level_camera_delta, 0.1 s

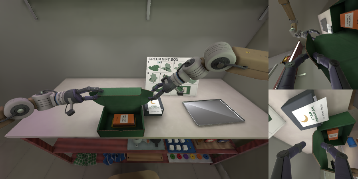R 98 346 367, -57 79 22, -36 0 -93, 42, tips 0 -29 146, 0 29 147. L -161 291 320, 97 0 22, -7 95 29, 5, tips 0 6 145, 0 -15 147. Base. Head -6 40. Camera 1322, 0 64 76, 100 0 0

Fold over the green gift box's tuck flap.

R500500500500500500493t500504499i500494499 L489484499480500496535t500521500i500480498 B500500500
